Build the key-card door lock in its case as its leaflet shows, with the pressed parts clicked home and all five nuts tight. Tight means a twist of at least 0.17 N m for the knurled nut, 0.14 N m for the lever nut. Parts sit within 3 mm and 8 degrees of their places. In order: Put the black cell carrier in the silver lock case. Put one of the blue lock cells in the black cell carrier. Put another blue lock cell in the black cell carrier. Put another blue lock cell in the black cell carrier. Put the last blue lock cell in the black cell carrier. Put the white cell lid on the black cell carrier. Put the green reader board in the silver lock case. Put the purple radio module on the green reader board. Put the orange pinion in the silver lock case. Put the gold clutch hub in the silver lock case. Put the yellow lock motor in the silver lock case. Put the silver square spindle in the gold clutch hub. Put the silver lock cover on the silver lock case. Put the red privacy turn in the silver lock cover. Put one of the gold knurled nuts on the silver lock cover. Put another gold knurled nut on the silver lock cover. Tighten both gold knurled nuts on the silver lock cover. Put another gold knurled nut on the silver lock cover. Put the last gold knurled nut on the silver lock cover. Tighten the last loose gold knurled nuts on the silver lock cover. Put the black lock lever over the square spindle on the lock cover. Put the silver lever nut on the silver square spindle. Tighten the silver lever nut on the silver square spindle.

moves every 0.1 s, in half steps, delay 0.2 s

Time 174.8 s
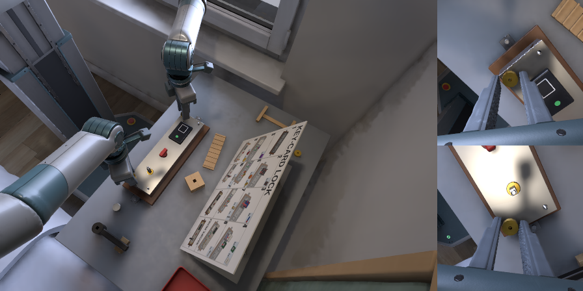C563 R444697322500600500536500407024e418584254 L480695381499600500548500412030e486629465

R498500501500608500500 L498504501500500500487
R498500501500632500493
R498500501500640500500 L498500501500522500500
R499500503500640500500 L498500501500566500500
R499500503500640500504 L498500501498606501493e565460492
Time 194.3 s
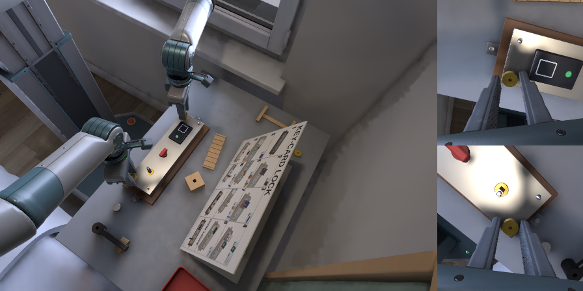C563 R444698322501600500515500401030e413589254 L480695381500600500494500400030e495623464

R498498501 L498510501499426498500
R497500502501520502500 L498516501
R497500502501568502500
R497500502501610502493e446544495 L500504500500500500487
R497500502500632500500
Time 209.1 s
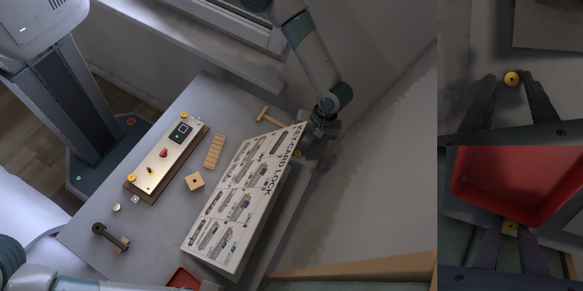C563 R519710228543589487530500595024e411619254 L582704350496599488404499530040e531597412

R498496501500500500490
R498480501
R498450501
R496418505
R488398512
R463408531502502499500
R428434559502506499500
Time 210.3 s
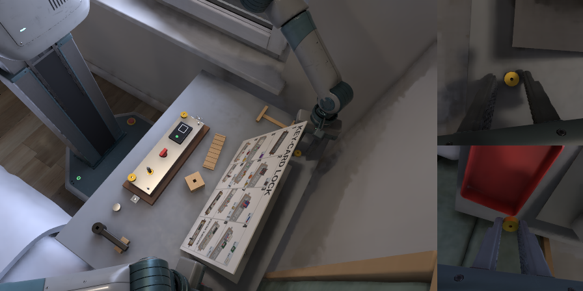C563 R503690241543589484534501594024e391612243 L582704351496599488404499530040e531597412

R390500625503512501500e446520504
R400500633501512502500
R410500643501512502500
R421500649501512502500
R431500655500512500500e524568541
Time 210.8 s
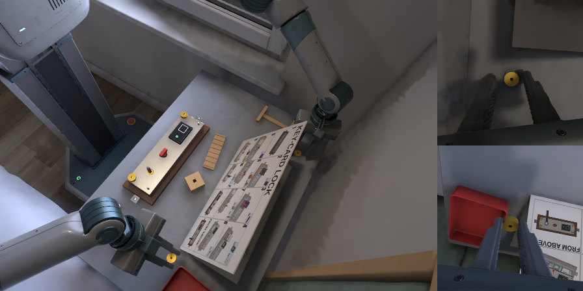C563 R478690266541589481542500591024e375616242 L582704350496599488404499530040e531597412

R438500655500512500500
R443500655500510500500
R450506636501510502500e559568560
R463514607e578524533
R477516567500506500500e578488507
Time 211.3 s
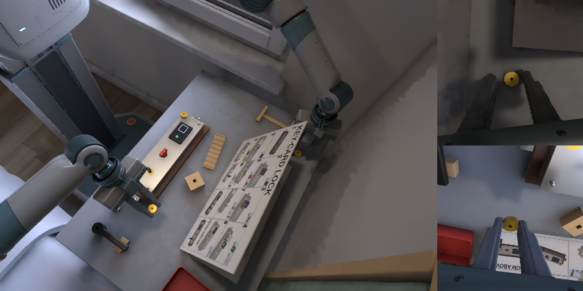C563 R463690298540589477550500587024e379631252 L582704351496599488404499530040e531597412

R487512533e554478496
Re525486495
R495500503501500502500
hold
hold
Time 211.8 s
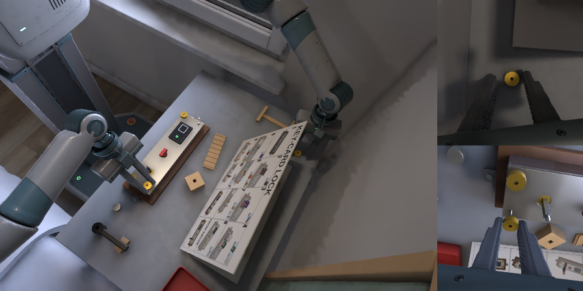C563 R458693313539589476553500585024e391632256 L582705351496599488404499530040e531597412

R498502501e504490495
R496506500e509484492
R495508499e511484491
R496506500e509488492
R498508501e514484492
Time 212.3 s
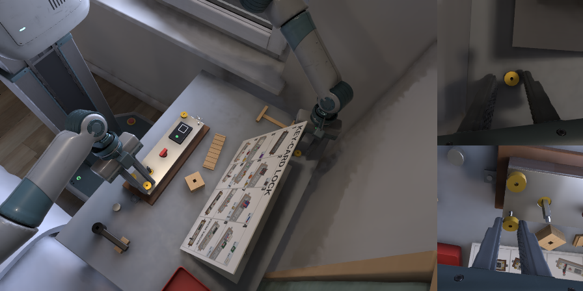C563 R458693313539589476553500585024e392631255 L582704351496599488404499530040e531597412

R498512501e519480493
Re517484493
hold
hold
hold
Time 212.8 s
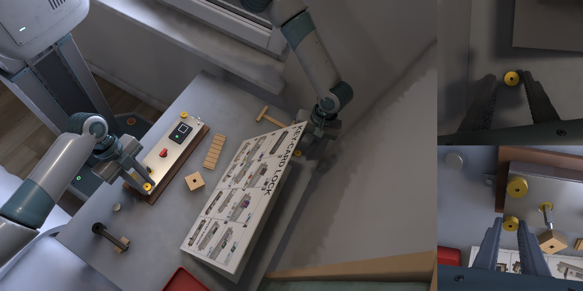C563 R458696313539589476553500585024e395628254 L582704351496599488404499530040e531597412

R498502501 L495518503499500498503
R498504501e508490498 L493536504
L491538505500500500495
R498500501500500500514 L495524503
R498500501500500500504
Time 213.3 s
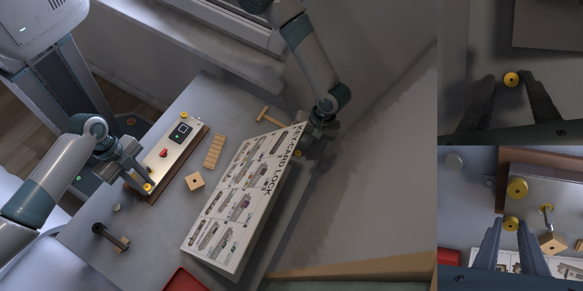C563 R457696313538589476553500585024e395628253 L582707351496599488404500529043e530599411

R498496501 L497502502502500499478
R498492501
R498486501500496500500
R499468503501482502500
R501452506502460503500 L497490502
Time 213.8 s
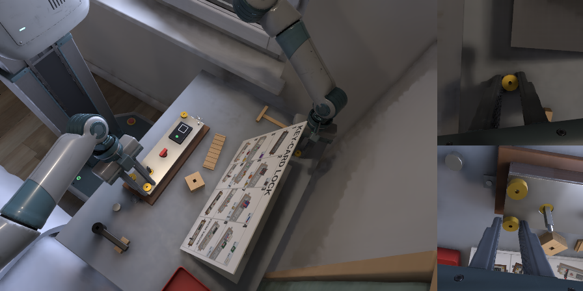C563 R457696313538589476553500585028e396627253 L581711351496599489404500529024e528603409

R502456511502430508500e488412444 L497462502500500500490
R501472513502404511504e481392437 L497426502
R497488515502390511500e483382440 L497392502
R495494515500384512497e496380449 L497370502498500501500
R494496513500380512500e515380463 L497360502
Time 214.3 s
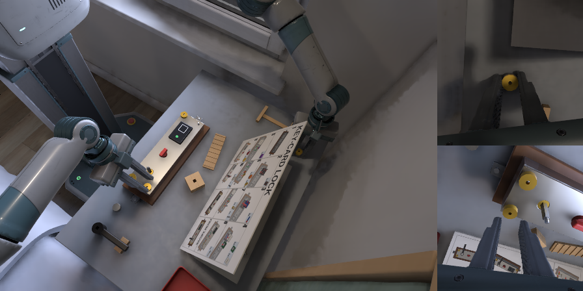C563 R458689314541591491519501598032e394614245 L581706351497599489404500529023e531598412

R493498511498380513500e541380476 L497358502
R493498509497382511500e568382493 L497362502
R492498507493384509500e594382510 L497364502
R493498504492386507500e610386526 L498366501
R492498502490386506500e618394539 L498366501
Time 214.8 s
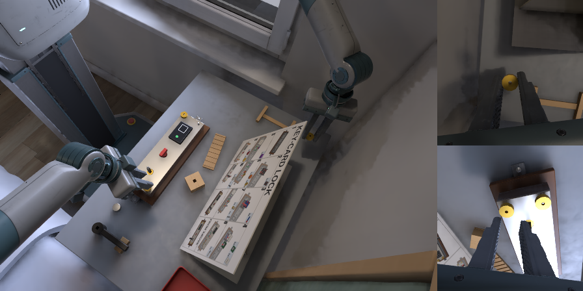C563 R457689317526594521436500577029e399589238 L581677351497599488404500529023e537576423

R492498498489388504500e618406551 L498366504
R492498495488386503504 L497364502
R492498495488386500500e566480538 L497364502e494428501
R494498497487382498497e526538517 L496362500
R492500495488382495500e498570501 L474372499
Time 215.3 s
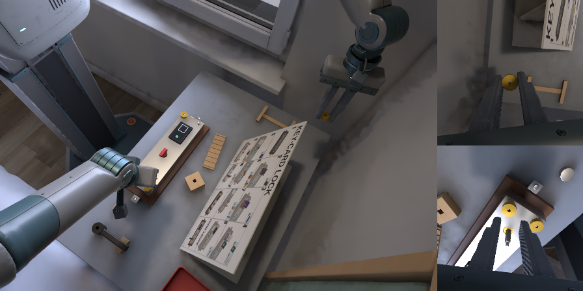C563 R455689317501597525400500501033e422568245 L581648351497599488404500529023e538559429

R493500492490380494500e510556508 L440388493500504500500
R497500490492380491500e525524518 L400422492500508500500
R499500494492380491500e525522518 L365460491501512502500
R502498496494380490500 L345490494501512502500
R502500496496382489505 L335510495501514502500
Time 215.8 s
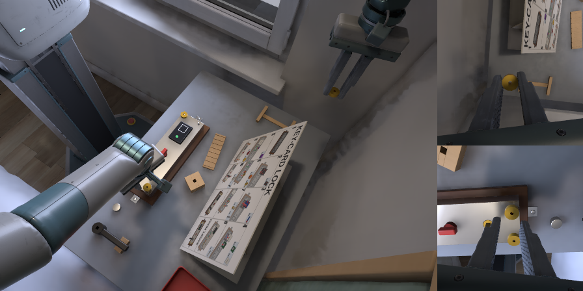C563 R455689315487599511437500422030e426575248 L573622350497599488405501531023e536543434

R504498495499382487500e512502509 L336530501501514502500
R503498498502382487500 L342552512499512503500e501504509
R504498500505382488497e503494501 L355578523499512503500e504516507
R504498500505386488500 L371598534499510503500e508532502
R503506501504402491500 L388616543499510503500e512548500
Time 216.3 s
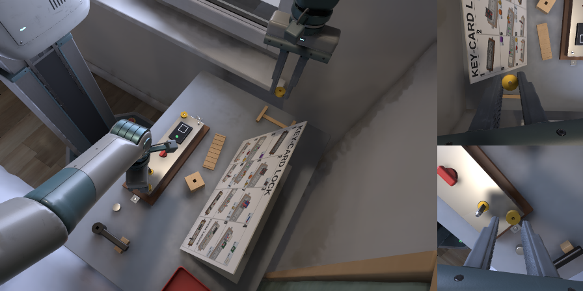C563 R455689315492600499522501402035e430576251 L540625350496599489408501540023e535538440

R501516502505422492500 L402626551499508503500
R501516502503450498500 L410632553501508502500
L413632554501508502500
R498502501500492500500 L413632554500508500500e513582490
L413632554500508500500e510590485
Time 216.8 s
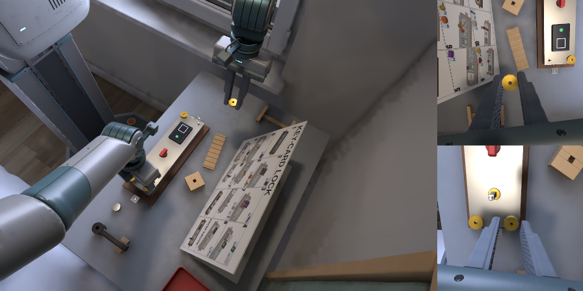C563 R456691315500600500579500439032e431573251 L516650359495599489411500546023e537547441

Re500502500 L414630551498508501500e506600487
L419630548498508501500e502610487
L437616539e498616504
L460598526500504500500e494610513
L480566514
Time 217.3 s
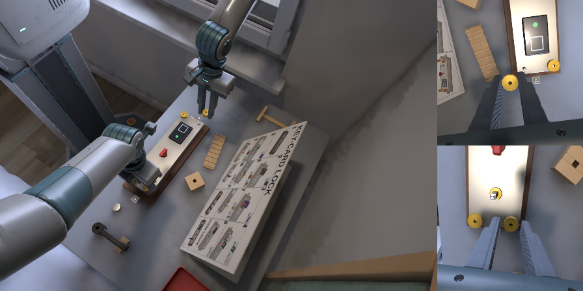C563 R456691315500600500581500442032e431573252 L498680370494599490414500552023e539567438

L492534507
L497510502
hold
hold
hold
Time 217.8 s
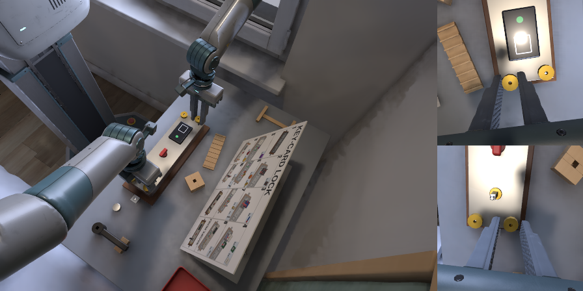C563 R456691315500600500581500442032e431573252 L493694373493599490415500553023e538583440

hold
L498502497
L498506492
L496506493
L497504495
L497508499
L498512501
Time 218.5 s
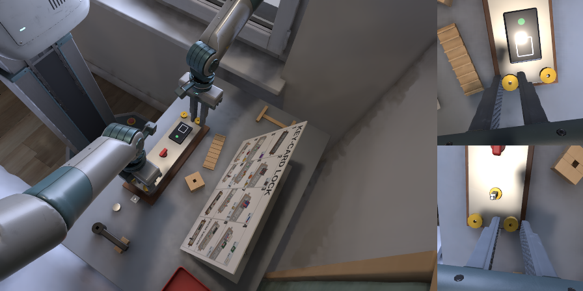C563 R456691315500600500581500442032e431573252 L493695372493599490415500553023e538583439

L498510501
hold
hold
hold
R498498497500508500500 L497500499
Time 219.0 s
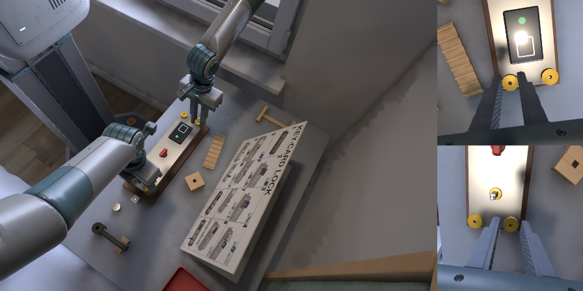C563 R456691315500600500581500442032e431573252 L493697372493599490415500553023e537585438

R496498493500516500500 L497502499
R496500493
L497502499500500500515
L497502499500500500505
L497498499
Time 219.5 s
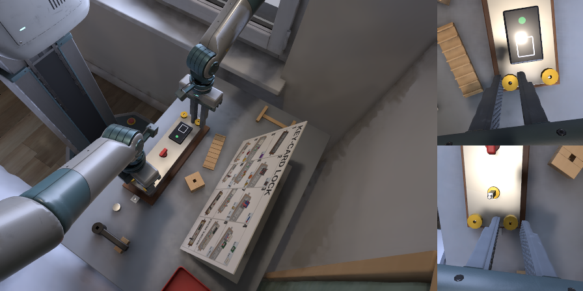C563 R456691314499600500577500436032e430574251 L493697372493599490415500553026e537585438

L498494501
L498486501500496500500
L498468501500482500500
L500450500502462499500
L500454500503432498500
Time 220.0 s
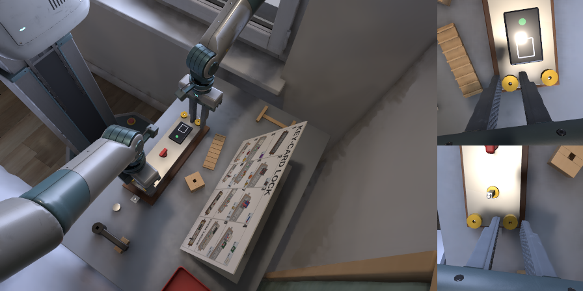C563 R456692314499600500577500436032e430574251 L493696372493599490414499552028e537585438

L501470502503408498500e495524515
L501486502504392500500e493538511
L501494502504384500504e491544505
L501498502504382500500
L499500503505382501497
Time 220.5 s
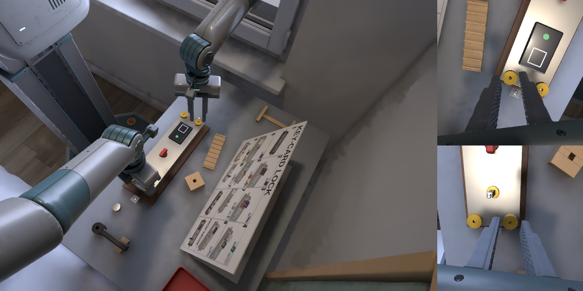C563 R456692314499600500577500436032e430574251 L493689372500600491400499495028e537587442

L498500501504382502500e488546500
L499498503504382502500
L498498501502382503500
L497498502502382503500e487540505
L497500502500382504500
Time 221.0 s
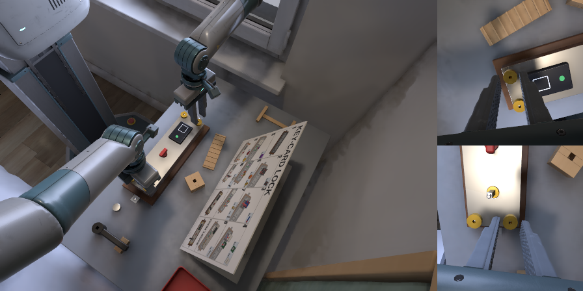C563 R456692314499600500577500436032e430574251 L493689372504600497442500418030e535597443

L496500500500382504505
L496500500500384504500e486538515
L496500500499390505500
L498508501498410504500
L498516501499432503500
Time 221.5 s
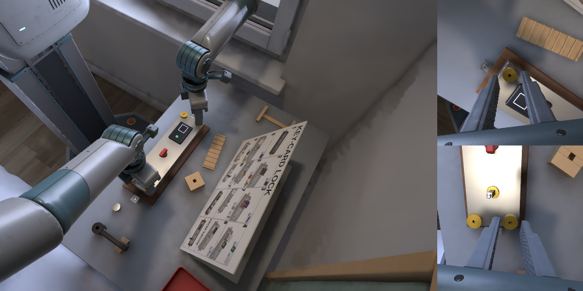C563 R456692314499600500577500436032e430574251 L493689372502600501527500404035e531607445

L498514501498460501500
L497508499500482500503
hold
L498498501500500500494
L498498501
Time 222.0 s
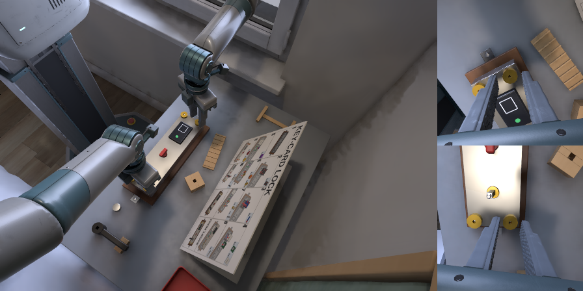C563 R456692314499600500577500436032e430574251 L493692372500600500562501422038e529612448

hold
hold
R498508501500502500503 L499508503
R499518503 L500518504
R499526503500500500495 L500526504499500498503e497506499
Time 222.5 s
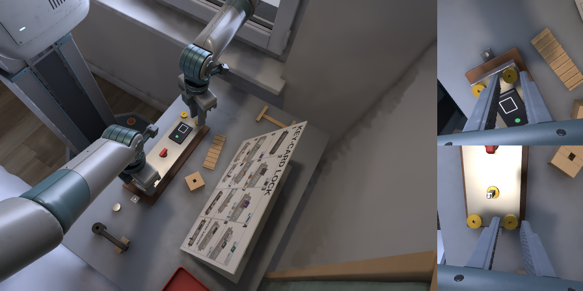C563 R456692314499600500577500436034e430574251 L493692372499600500562501422032e529612448

R498528501 L498528501e496508498
R498520501 L498520501500500500496
R498508501501500497487 L498510501500500500483
R498500501
hold
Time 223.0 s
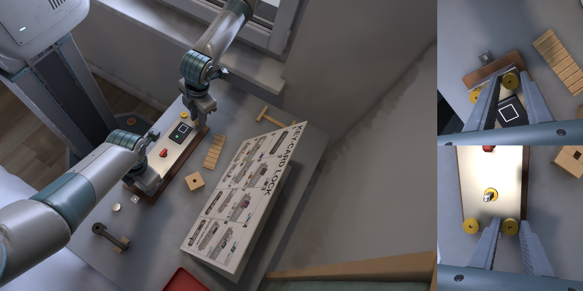C563 R456697314499600500577501436023e430578251 L493697373500600500562500422024e528614448

hold
R498500501500500500493 L498500501500500500492
R498502501500500500504 L498502501
R498502501500508500500 L498502501500508500500
R498502501500550500500 L498502501500548500500
R498502501500598500500 L498502501500596500500
R498502501500630500500e460554484 L498502501500630500500e521456476
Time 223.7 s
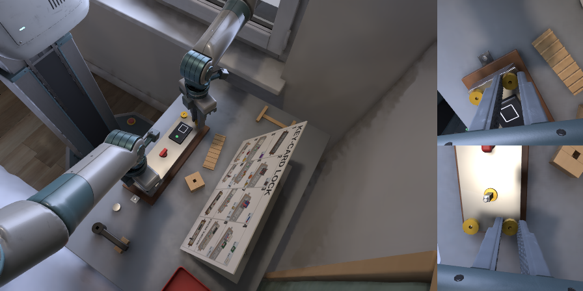C563 R456697314500600500575500434023e430578251 L493697373500600500559500420024e528614448

R498502501500644500500 L498502501500644500500
R498502501500648500500 L498502501500648500500e523446468
R498502501500648500500 L498502501500648500500
R498502501500648500500 L498502501500648500500e521444464
R499502503500648500500 L498502501500648500500
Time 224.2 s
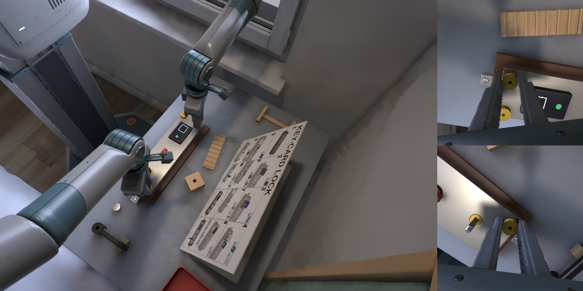C563 R456697314500600500486500401023e422589248 L493697373500600500466500406024e532605444

R499502503500648500500e464554498 L498502501500648500500
R499502503500648500500 L498502501500648500500
R499502503500648500500 L498502501500648500500e511446456
R499502503500648500500 L498502501500648500500
R499502503502648499500 L498502501500648500500e508438447
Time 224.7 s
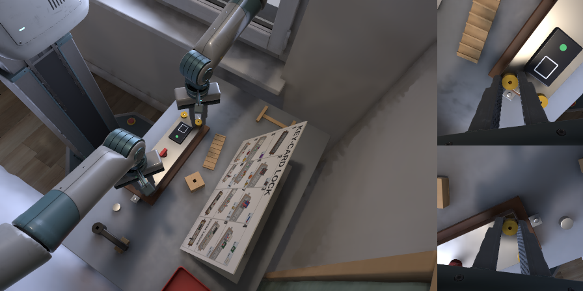C563 R456697314500600499405500468023e413601247 L493697373500600500401500489024e536594437

R499502503502650499500 L498502501500648500500
R499502503502650499500e467550510 L498502501500648500500
R499502503500648500500 L498502501500648500500
R499502503500648500500 L498502501500648500500e495440436
R499502503499648498500 L498502501500648500500
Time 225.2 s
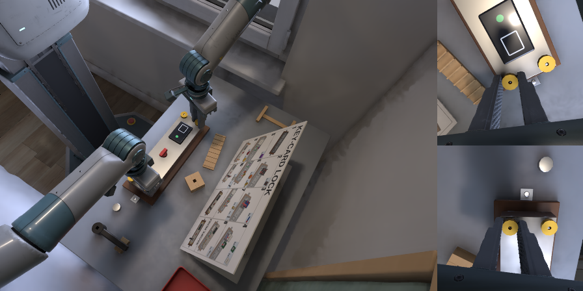C563 R456697314499600500430500571023e405613248 L493697373500600500446500584024e537581426

R499502503499648498500 L498502501500648500500e487436422
R501502502499648498500 L498502501500648500500
R501502502500646500500 L498502501500646500500e481456437
R501502502500644500500e474552527 L498502501500642500500e488476463
R501502502500642500500 L498502501500640500500e495492484
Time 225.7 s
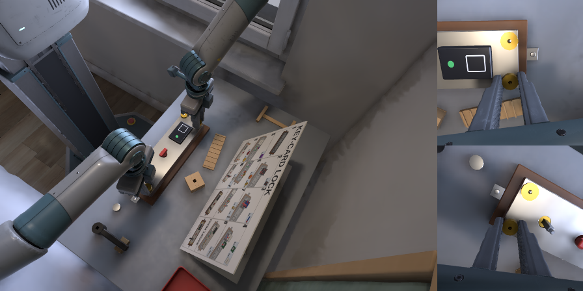C563 R456697314500600500533500594023e398624252 L493697373500600500552500586024e535567412

R501502502500642500500 L498502501500640500500e499500494
R501502502500642500500 L498502501500640500500e500504500
R500502500500640500500e475554540 L498502501500640500500e499502498
R498502501500608500500 L498502501500608500500e500504500
R498502501498562501500e488518523 L498502501500562500500
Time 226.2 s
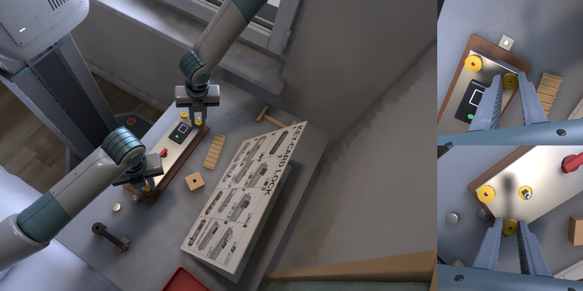C563 R456697314500600500599500517023e392635258 L493697373500600500600500496024e534564407

hold
hold
hold
R498500501500454500514 L498492501500500500514e503500510
R498500501500406500507 L498484501500492500506e510504529
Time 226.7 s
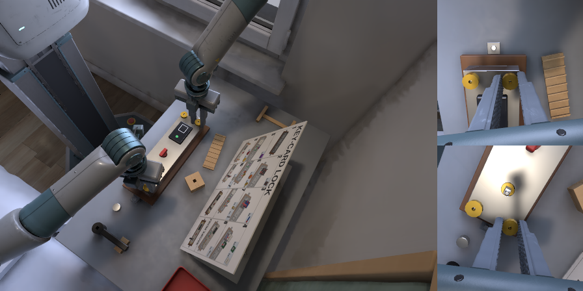C563 R456697314500600500598500479023e390640263 L493697373500600500592500460024e534564407

R500498500500372500500e517468474 L497484499498452501500e523558586
R499496503500362500500e530446464 L496490500498406501500e525616634
R499498503500360500500 L500496504500374500500e515626628
R501496502500360500500 L504496507500362500500
R498498501501360502500 L502498503500360500500
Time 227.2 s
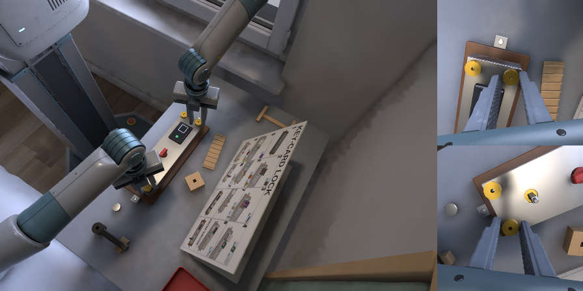C563 R456697314500600500585500552030e393635258 L492695372500600500600500492030e537572419

R497498499503360501500 L498500501500360500500
R497498499502360499500 L498500501501360497500
R498498501502360499500e529448478 L498500501501360497500
R498498501500360500500 L498498501499360498500
R498498501500360500500 L498498501500360500500
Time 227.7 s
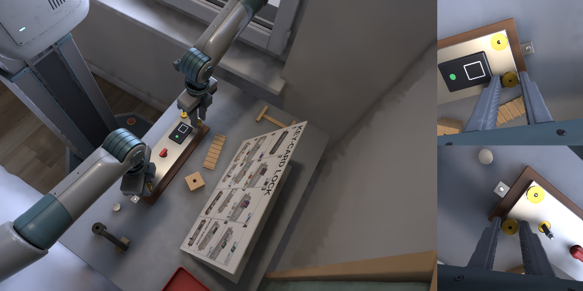C563 R456697314500600500496500600030e399623252 L493695373500600500555500583030e536590435

R498498501500360500500 L499500503500360500500
R498498501501360502500e532448488 L498500501500360500500
R498498501501360502500 L498500501499360498500
R500498500500362500500 L498498501499360498500
R498500501500362500500e535448493 L498500501500360500500e482544520
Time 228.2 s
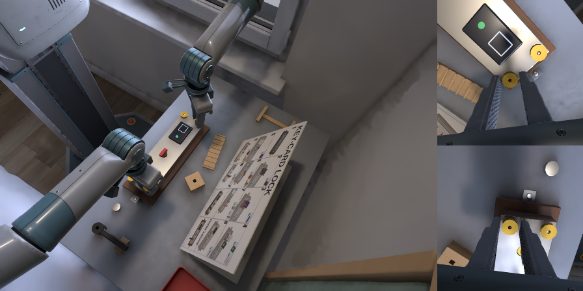C563 R456697314500600500410500544030e406612248 L493695373499600500454500589030e533602443

R498498501500360500500 L498498501500360500500
R498498501501360502500 L498500501500360500500
R498498501501360502500 L498500501502360499500
R498498501500360500500e539446503 L498500501502360499500
R497498499500362500500 L498498501500362500500
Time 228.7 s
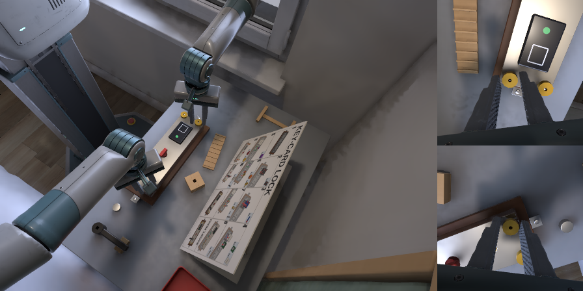C563 R456697314500600500417500444030e414601247 L493695373500600500400500503030e529612448

R497498499500366500500 L498498501500368500500e476540514
R498498501500372500500 L499498503500372500500e483528510
R498498501500372500500 L498500501499372498500
R498498501500370500500 L498500501499368498500e477536509
R498498501500398500500 L497500499500364500500
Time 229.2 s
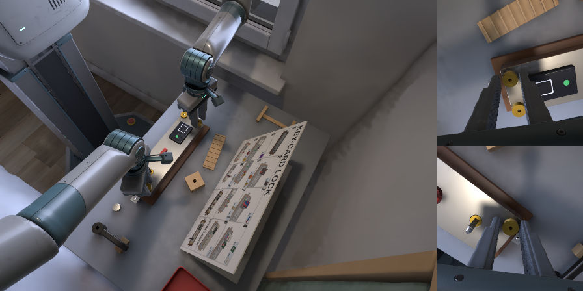C563 R456697314500600500505500400030e422589248 L493695373500600500445500416030e524621452

R498498501500440500487 L498498501500362500500
L498504501500394500500
R497498499498496501500 L498514501500440500500
R497498499498534501500 L498514501
R498500501500580500500 L498508501501494497488
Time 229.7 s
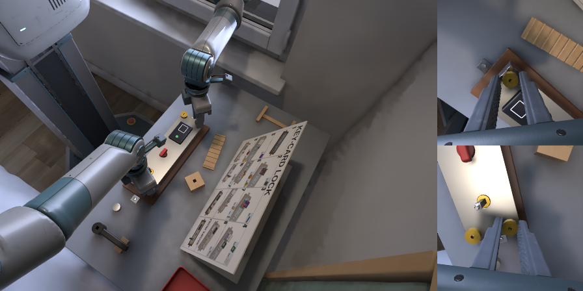C563 R456697314500600500558500418024e427582250 L493695373499600500535500406030e517631454

R498500501500618500492e464546486
R498500501500634500500 L497500499500502500500
R497500502500638500500 L496500500500534500500
R497500502500640500500 L496500500500580500492e525468492
R497500502500640500500 L496500500500618500500
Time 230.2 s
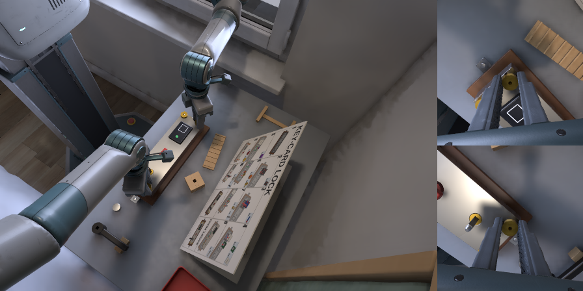C563 R457697314500600500492500400024e422589248 L493697373500600500539500408024e516633454

R498500504500640500500e466550497 L496500500501636502500
R498500504500640500500 L496500500501640502500
R498500504500640500500 L497500502501640502500
R498500504500640500500 L497500502501642502500e533448481
R498500504502640499500 L497500502501642502500
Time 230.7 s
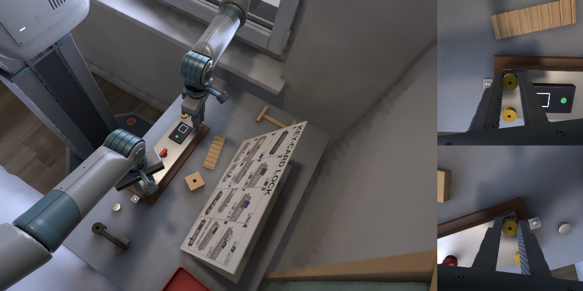C563 R456697313500600500409500459024e414600247 L493697373500600500453500412024e522624452

R499500503502640499500e469546507 L497500502500640500500
R499498503502640499500 L497500502500640500500
R500498504500640500500 L497500502500640500500e524450474
R500498504500640500500 L498500504500640500500
R500498504500640500500 L498500504500640500500
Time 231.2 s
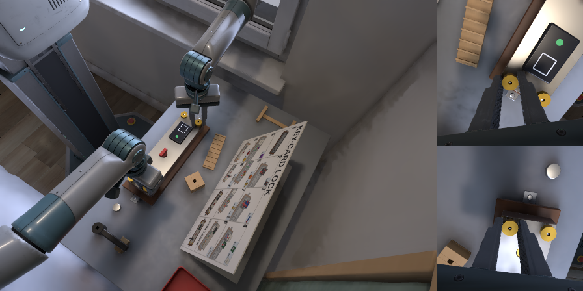C563 R456697313500600500420500560024e406611248 L493697372500600500400500499024e528614448

R502498503499640498500 L499500503500640500500
R501498502499640498500e472548519 L499500503500640500500e519448466
R501498502499640498500 L499500503500640500500
R501498502499640498500 L499500503500640500500
R501498502499640498500 L499500503500640500500
